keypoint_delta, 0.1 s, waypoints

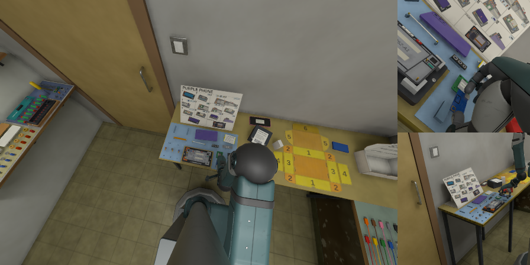R 129 872 169, 0 100 9, 16 -9 98, 21, tips 16 21 106, 17 71 108, 7 44 67. Base. Head 100 66. Camera 908, 0 91 41, 100 0 0

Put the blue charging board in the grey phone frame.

R499498501502500503501501494t500502499i500496499m500501499 B500500500 E499500
